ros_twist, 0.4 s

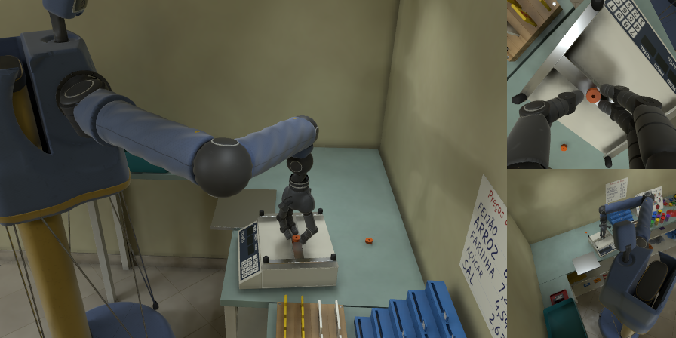R 581 -537 131, 1 0 -100, -28 96 0, 25, tips 0 -25 177, 15 23 178, -15 23 178. Base. Camera -79 -1553 1048, 39 78 -49, 89 -45 -1

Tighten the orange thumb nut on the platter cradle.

twist: {linear: {x: 0.001, y: 0.004, z: 0.000}, angular: {x: -0.01, y: 0.01, z: 1.82}}
gripper: {position: 0.025}
thumb: {thumb_x: 0.000, thumb_y: 0.000, thumb_z: 0.000}
index: {index_x: 0.000, index_y: 0.000, index_z: 0.000}
middle: {middle_x: 0.000, middle_y: 0.000, middle_z: 0.000}
cmd_vel: {linear: {x: 0.000, y: 0.000}, angular: {z: 0.000}}
